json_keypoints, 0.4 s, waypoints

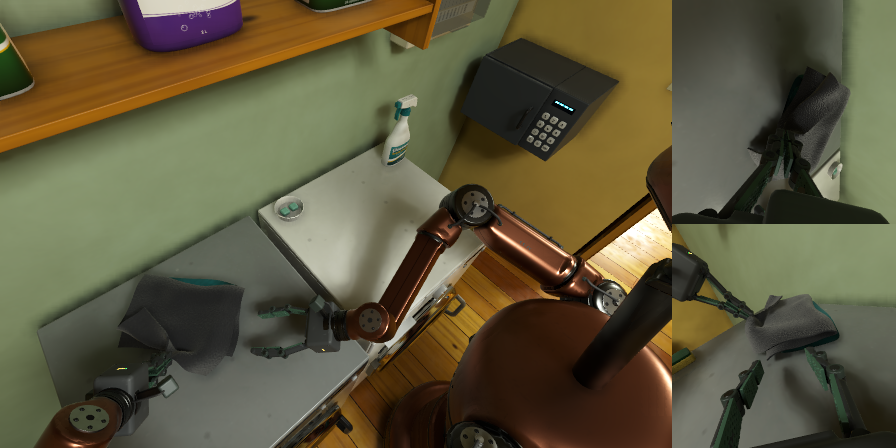R 600 398 73, 62 67 -41, 73 -68 0, 73. L 673 597 99, 47 -35 -81, 66 -48 59, 2. Camera 330 475 842, 42 -43 -80, -65 -76 7
{"right": {"points": [525.6, 318.1, 122.7, 566.1, 429.8, 73.3, 634.4, 366.2, 73.6]}, "left": {"points": [615.9, 639.0, 196.4, 679.9, 592.1, 105.7, 665.2, 602.8, 92.6]}}

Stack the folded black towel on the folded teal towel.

{"right": {"points": [525.2, 318.0, 123.0, 565.8, 429.8, 73.6, 634.1, 366.1, 73.9]}, "left": {"points": [584.1, 625.4, 175.5, 670.7, 595.0, 97.6, 657.6, 600.3, 83.5]}}
